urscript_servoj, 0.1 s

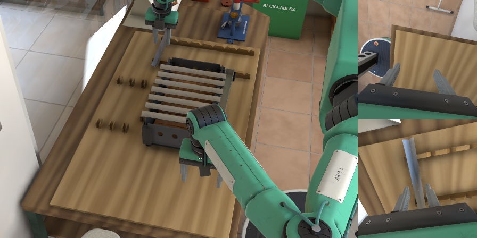R joints 92 34 -102 71 -85 80 -59, 723 -265 69, 0 0 -100, -100 -8 0, 36. L joints 122 81 -122 132 -86 87 -36, 402 373 142, -1 0 -100, 100 8 -1, 80. Torso joints 639. Base. Camera 252 1129 1121, 19 -68 -71, -96 -29 2
servoj([1.5976, 0.6021, -1.7838, 1.2341, -1.4893, 1.3908, -1.0236]) # right
rq_move(171) # right
servoj([2.1242, 1.4066, -2.1229, 2.3022, -1.5087, 1.5117, -0.6202]) # left
rq_move(70) # left
set_torso([0.639])
set_base([0.000, 0.000, 0.0000])

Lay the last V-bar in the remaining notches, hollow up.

servoj([1.5907, 0.6004, -1.7848, 1.2317, -1.4925, 1.3845, -1.0252]) # right
set_base([0.000, 0.000, 0.0001])
